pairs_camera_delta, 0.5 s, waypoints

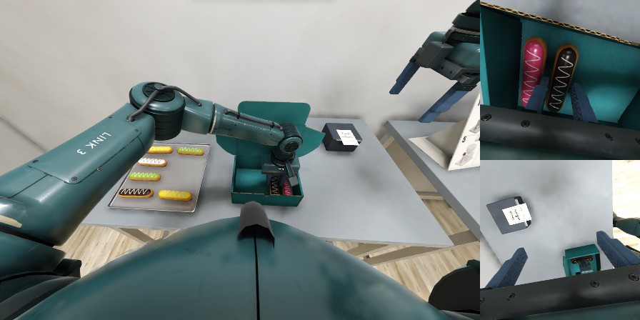R 401 -137 376, 0 64 77, -7 77 -64, 110. L 125 77 576, 0 64 76, -100 -4 4, 35. Base. Head 4 50. Camera 524, 0 -64 -77

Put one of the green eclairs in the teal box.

R: position x=+0 y=+0 z=+0 | L: position x=-65 y=-44 z=-60 rotation rx=-0.3 ry=+7.9 rz=+9.5 grip=+12 | base forward=+0 left=+0 turn_left=+0.0
